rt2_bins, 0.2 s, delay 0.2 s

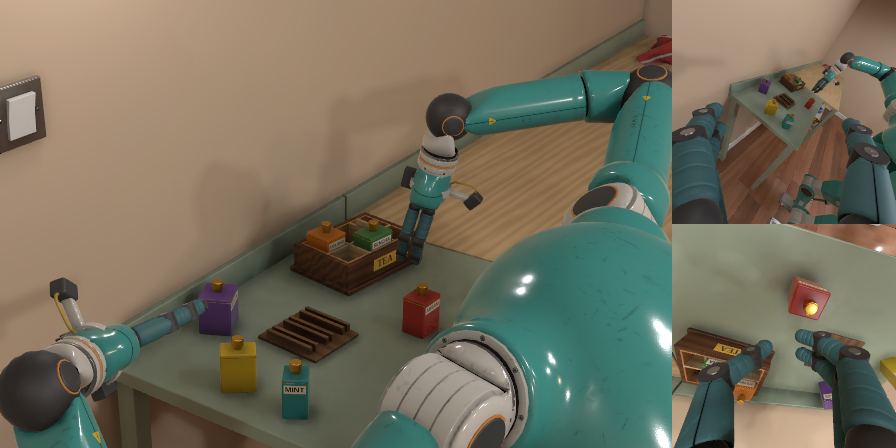R 454 -375 128, 20 4 -98, -26 97 -1, 25, tips 0 -22 146, 12 20 146, -12 21 147. L 431 283 300, 37 -89 -27, -81 -45 38, 126, tips 0 75 145, 12 -74 147, -12 -74 147. Base. Camera -337 1046 918, 50 -76 -42, -83 -56 1

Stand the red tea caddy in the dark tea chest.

0 123 132 126 128 126 115 204 128 128 128 128 128 128 128 128 128 128 128 128 128 128 128 0 128 128 128 128 128 128 128 128 128 128 128 128
